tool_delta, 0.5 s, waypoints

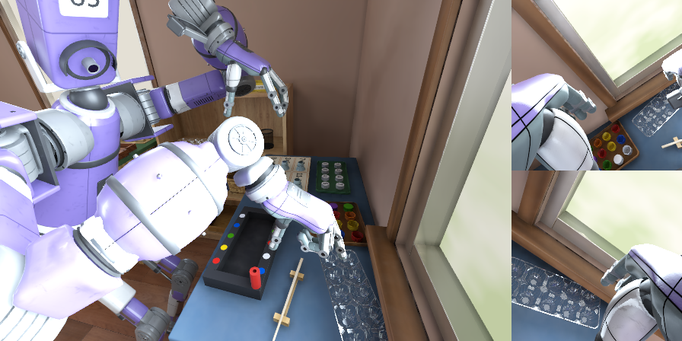R 65 311 288, 1 100 -1, 97 -1 -25, 72, tips 15 -12 123, 15 105 124, 6 44 76, -10 40 69. L -14 112 485, 0 100 0, -97 0 26, 96, tips 15 12 123, 21 -106 124, 4 -106 125, -13 -107 122. Base. Camera 492, -4 46 89, 100 8 0

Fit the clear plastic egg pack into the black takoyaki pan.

R503513510498496488482t500511502i500483502m500500498r500500497
